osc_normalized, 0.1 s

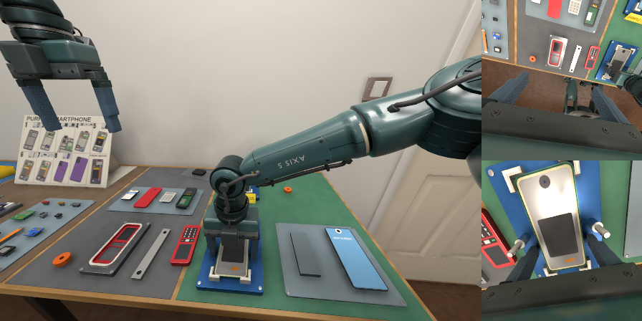R 371 45 852, 1 0 -100, 0 -100 0, 86. L 389 317 1143, 0 0 -100, 0 -100 0, 110. Base. Camera 121 7 1208, 90 7 -43, 8 -100 0

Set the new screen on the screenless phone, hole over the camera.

[0.000, -0.020, 0.094, 0.000, 0.000, 0.000, -0.45, 0.000, 0.000, 0.000, 0.000, 0.000, 0.000, -1.00, 0.000, 0.000, 0.000]
